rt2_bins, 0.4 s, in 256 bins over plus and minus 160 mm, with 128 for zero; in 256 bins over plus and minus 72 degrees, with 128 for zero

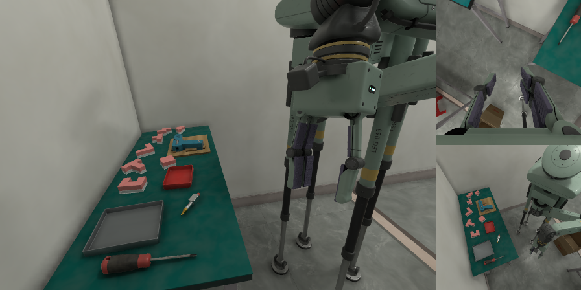R 581 169 247, 31 13 -94, -9 -98 -16, 49. Base. Camera 828 260 414, -57 -72 -41, -76 65 -7

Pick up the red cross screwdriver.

0 178 73 102 128 126 115 152 128 128 128
